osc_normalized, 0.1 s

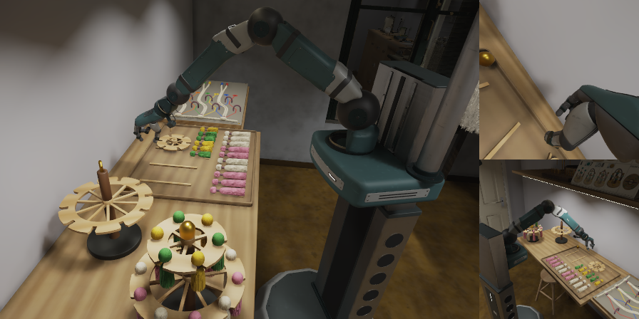R 656 -342 101, 0 -26 -96, 97 -21 6, 21, tips 15 22 124, 15 72 125, 6 44 74. Base. Camera 568 741 658, -20 -83 -51, -98 20 6

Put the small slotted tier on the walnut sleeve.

[-0.078, -0.111, -0.016, -0.023, 0.023, -0.016, 0.56, 0.000, 0.000, 0.000, 0.000, 0.000, 0.000, 0.000, 0.000, 0.000, 0.000, 0.000, 0.000]
